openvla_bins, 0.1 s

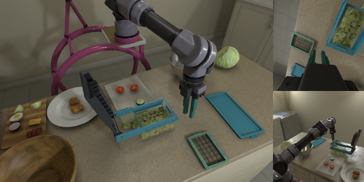R 199 83 641, 8 81 58, -57 -44 69, 19. Camera 1530, -5 -74 -67

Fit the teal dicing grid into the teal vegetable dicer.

137 141 132 130 140 137 61
